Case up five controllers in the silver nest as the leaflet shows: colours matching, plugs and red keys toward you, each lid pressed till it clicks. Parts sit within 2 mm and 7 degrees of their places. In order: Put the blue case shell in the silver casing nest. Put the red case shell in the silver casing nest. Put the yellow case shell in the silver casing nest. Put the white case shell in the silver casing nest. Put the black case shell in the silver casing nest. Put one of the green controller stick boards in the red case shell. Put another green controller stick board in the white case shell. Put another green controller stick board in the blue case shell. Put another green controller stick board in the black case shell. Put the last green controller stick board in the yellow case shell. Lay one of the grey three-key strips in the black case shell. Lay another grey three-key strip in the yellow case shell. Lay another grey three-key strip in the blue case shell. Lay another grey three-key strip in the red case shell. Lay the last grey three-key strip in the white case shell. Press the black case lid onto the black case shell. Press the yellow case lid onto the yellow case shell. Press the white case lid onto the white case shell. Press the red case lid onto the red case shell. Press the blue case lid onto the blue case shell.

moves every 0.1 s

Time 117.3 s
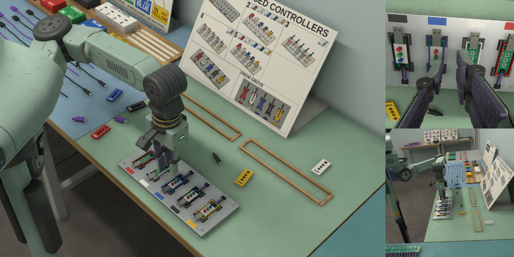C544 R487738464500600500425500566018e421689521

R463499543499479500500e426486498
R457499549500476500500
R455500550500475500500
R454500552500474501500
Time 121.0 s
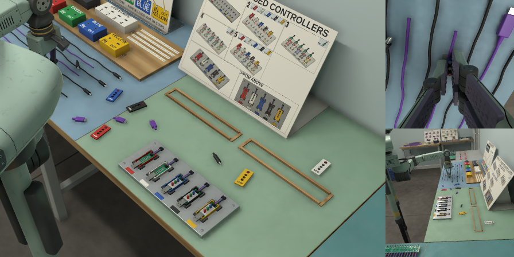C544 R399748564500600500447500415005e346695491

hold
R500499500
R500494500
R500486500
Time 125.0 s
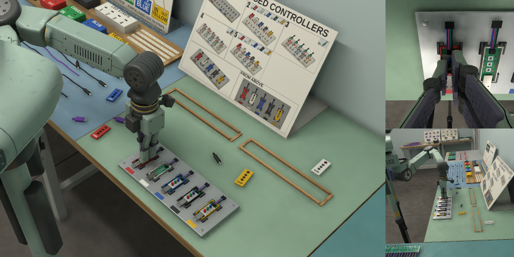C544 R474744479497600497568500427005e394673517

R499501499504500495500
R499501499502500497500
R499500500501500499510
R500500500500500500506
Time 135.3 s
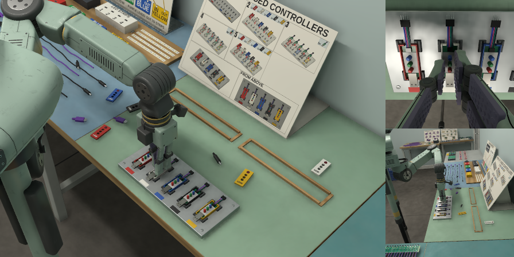C544 R482742469500600500568500427012e407670518

R497483510500501500524
R493487524500503500500
R489495539500504500500
R485499552500505500500
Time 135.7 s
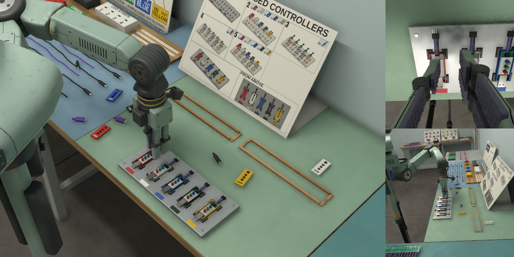C544 R479737481500600499565499424029e398669517

R482500559500506500500
R481500563501506500500e463516493
R481501562501506500500e470515493
R481503564501507500500
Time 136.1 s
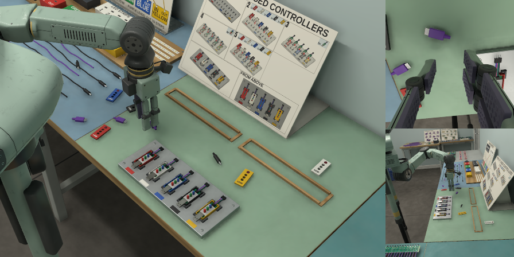C544 R471737507500600499558499419036e382676514

R482505561501507501500
R484509556501506501500
R486513546501504500500
R491512531501503500500
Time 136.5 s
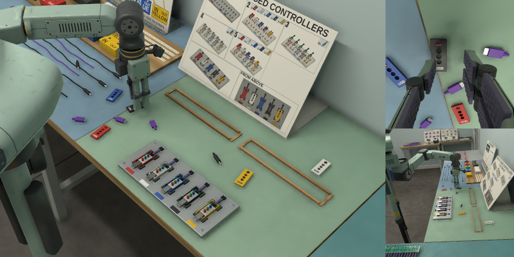C544 R465741527500600499552499415036e376680512

R495508517
R499503506
hold
hold
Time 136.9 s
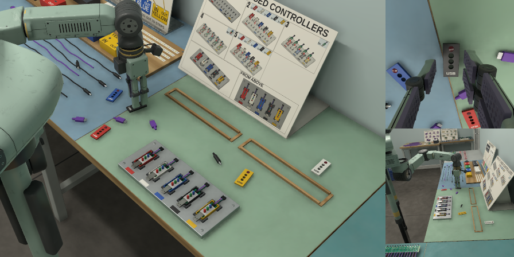C544 R464743532500600500551500414036e376681512

hold
hold
R500502499
R500505499
R499510498
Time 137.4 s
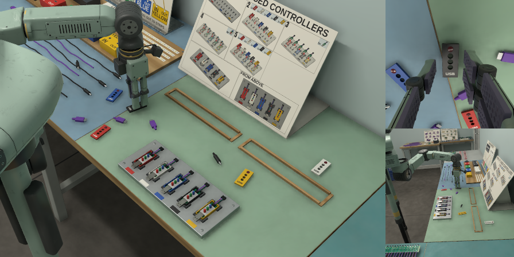C544 R464744532500600500551500414036e376682512

R499513498
R499511499
R500507500500500500477
hold
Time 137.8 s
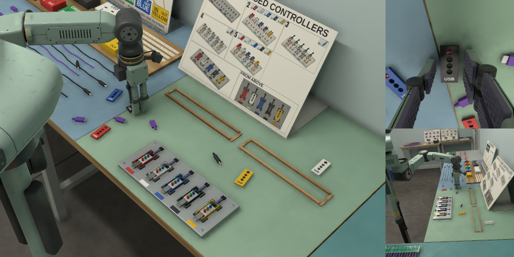C544 R463748531500600500551500414035e375684512

hold
R500500500
hold
hold
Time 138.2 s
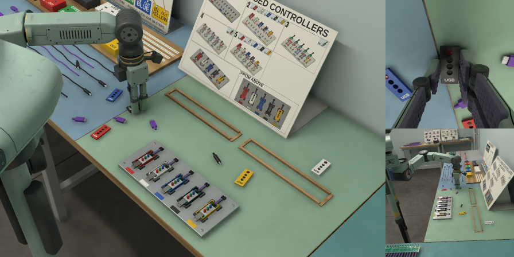C544 R464748531500600500551500414023e375684512

hold
hold
R500499500
R500493500
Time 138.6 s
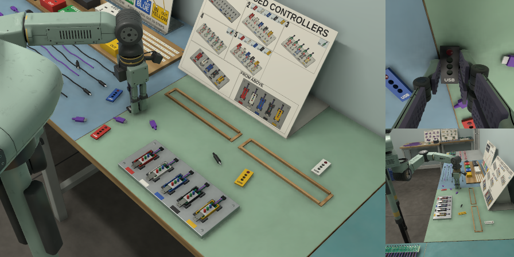C544 R464748531500600500551500414023e375684512

R500486500
R501477497
R504473491
R511479477500498500500
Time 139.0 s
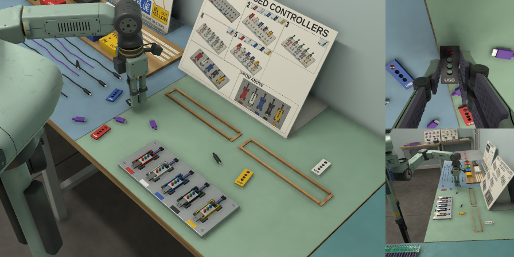C544 R464741530500600500551500414023e375679512

R517491464500497500500
R522498452500496500500
R526500445499496500500
R527500443499496500500
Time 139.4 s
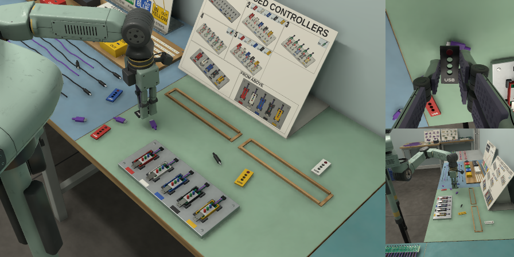C544 R473737511500600501555501417023e383675514

R527500442499496500500e535494510
R526500443500495500500e539493509
R526500443499495500500e546492507
R526500443499496499500e549490504
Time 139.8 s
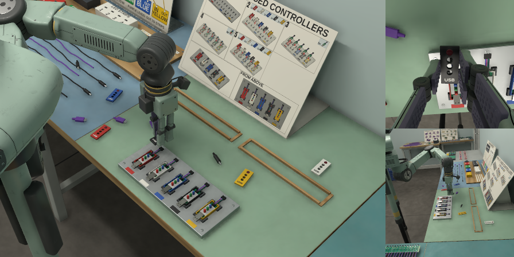C544 R484737486499600501561501421023e400671518

R527500443499496499500e553491502
R527501443499496500500e559492498
R526502445499495500500e559492494
R523504450499496499500e553494491
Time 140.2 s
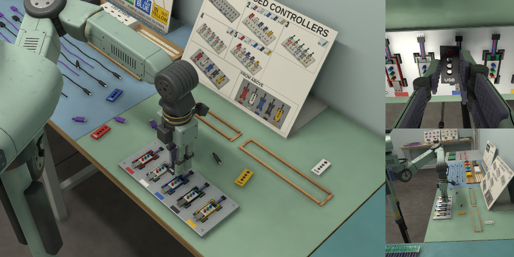C544 R495738462499600500566501425023e424667517

R520505456500497499500e548495489
R513504472500498499500e531499492
R508502485
R503501495499499500500
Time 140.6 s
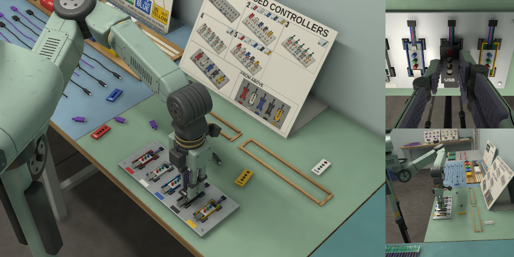C544 R501739449500600501568500427023e439666513

hold
hold
hold
R500501500
R500502500500501500500
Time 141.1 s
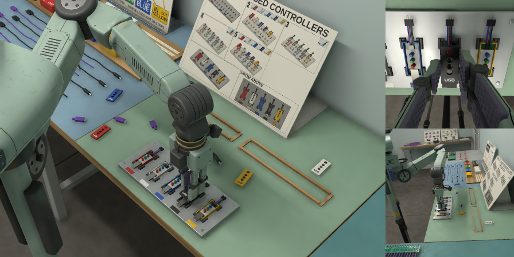C544 R501740448500600500569500427023e440666513

R499505500
R499507501
R499507501
R500505500
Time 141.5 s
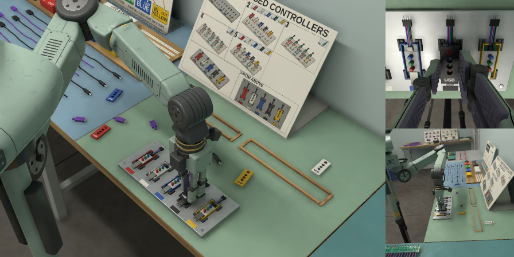C544 R501742449500600500568500427023e440667513

R501504500
R501504500
R500505500
R500506500
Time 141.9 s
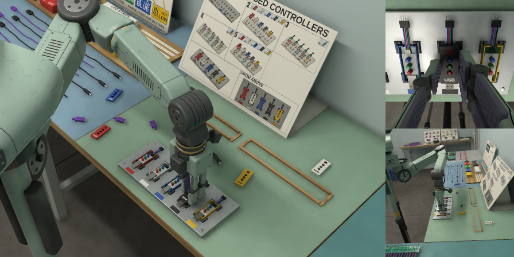C544 R501744449500600500568500427023e440668514

R500507500
R500507500
R500505500
R500504500500500500510
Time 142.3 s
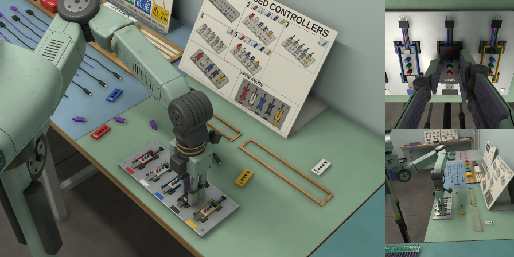C544 R501744449500600500568500427023e441668513

R500502500499500500507
R500500500
R500498501500500500500
hold
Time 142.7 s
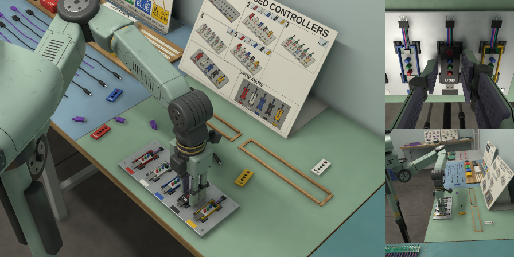C544 R501744449500600500568500427030e440668514

hold
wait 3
R500496500
R500491500
R503486501500499500500
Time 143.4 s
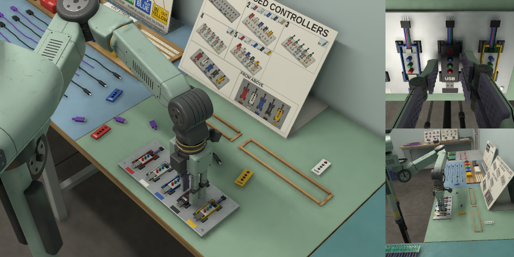C544 R501742449500600500568500427030e440667513

R509484504500498500506
R522488511500496500500
R535495518500494500500
R547501525500491500500
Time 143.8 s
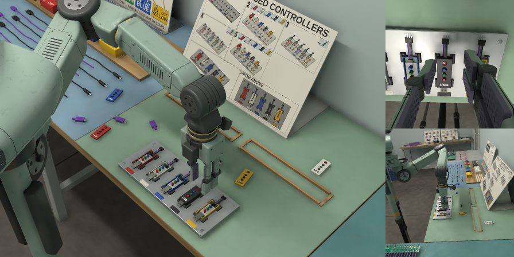C544 R508737452500600500571500430036e442666512

R552505527500490500500
R548510525501491500500
R541513522501492499500
R528511514501495499500
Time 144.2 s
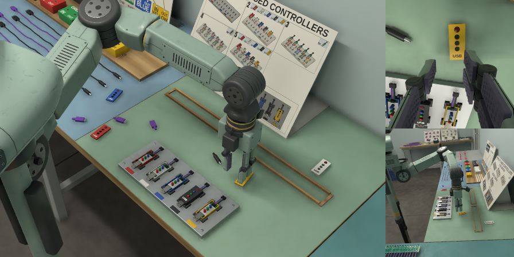C544 R530741463499600500581501441036e453670509

R515508508500497499500
R506504503
hold
hold
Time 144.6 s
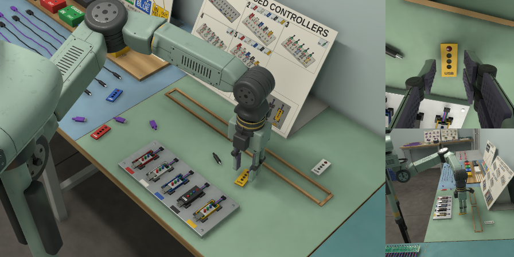C544 R534743466500600500582500443036e455671508

hold
R499502500
R499505499
R499510499
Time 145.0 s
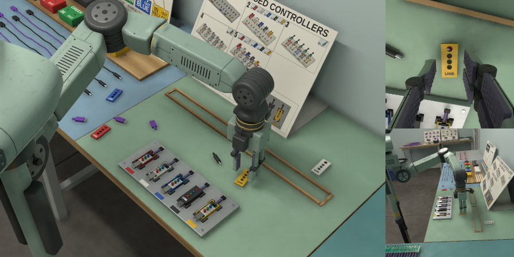C544 R534744466500600500582500443036e455672508

R499513499
R499511499
R499507500500500500477
R500503500
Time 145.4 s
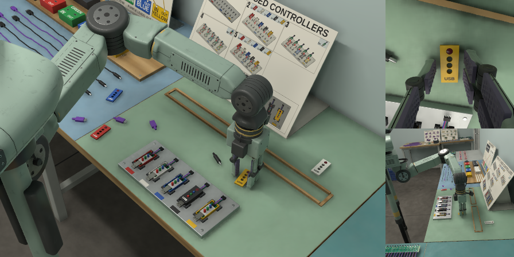C544 R534748465500600500582500443036e456674509

hold
hold
hold
hold
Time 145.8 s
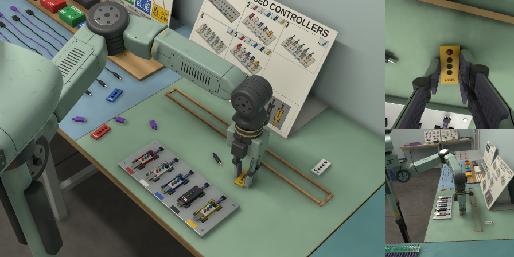C544 R534748465500600500582500443023e456674509

hold
hold
R500499500
R500493500
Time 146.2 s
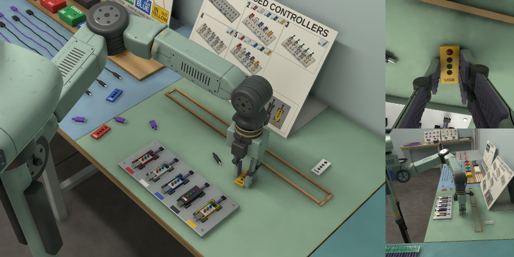C544 R534748465500600500582500443023e456674509

R500486500
R497477498
R493473493500501500500
R485480482500504500500e495492500
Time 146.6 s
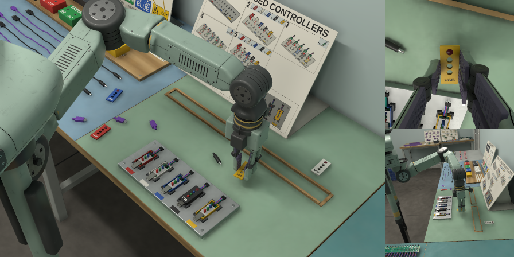C544 R532740464500600500582500443023e454669508

R476491471500507500500
R468499462500509500500
R464501458500510501500
R465504459500509501500
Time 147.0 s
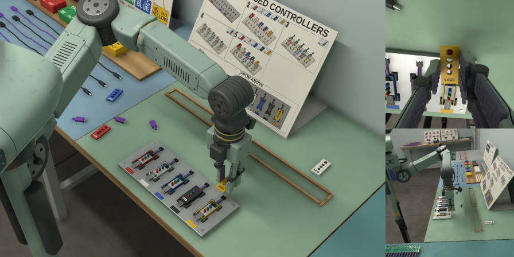C544 R520738449501600501574500433023e452666508

R470505465500508501500
R480505477499505501500
R490503488499503501500
R497501496
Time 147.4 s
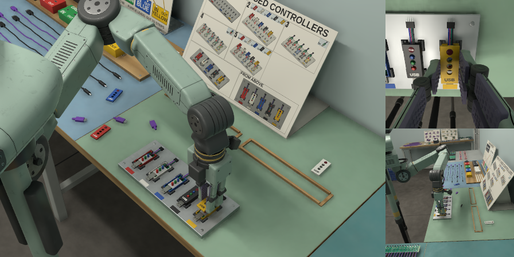C544 R511739439500600500569500427023e453665507

hold
R500500500
hold
R500501500
R500502500
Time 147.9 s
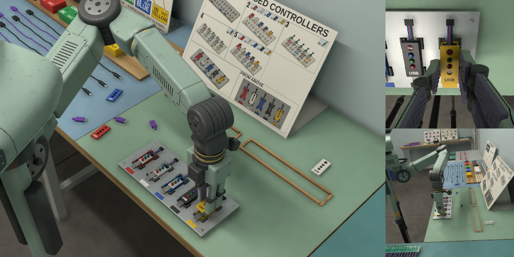C544 R511740439500600500569500427023e453666507

R500503500
R500505500
R499508499500501499500
R499508499
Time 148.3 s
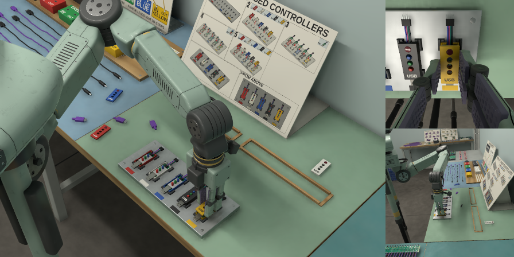C544 R510742438500600500568500427023e454666507

R500506500
R500504500
R500503500500499500500
R500505500
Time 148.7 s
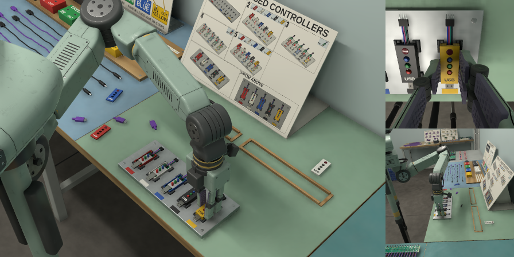C544 R511744438501600500569500427023e454667508

R500506500
R500507500
R500508500
R500506500
R500504500500500500510
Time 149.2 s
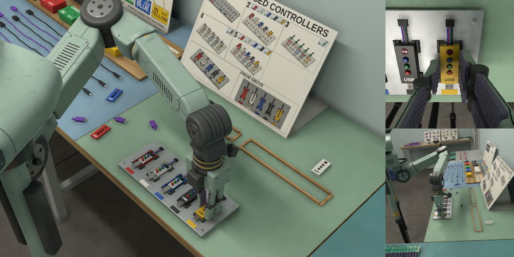C544 R511744438501600500569500427023e454668508

R500503500500500500507
R500501500
R500498500
hold
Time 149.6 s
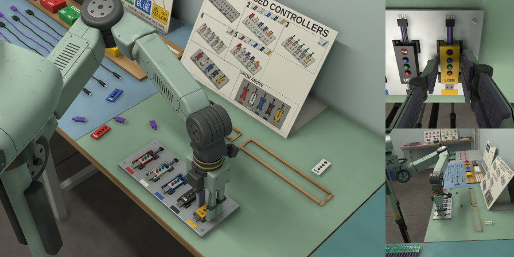C544 R511744438501600500569500427030e454668507

hold
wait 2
R500496500
R501491500
R503485502
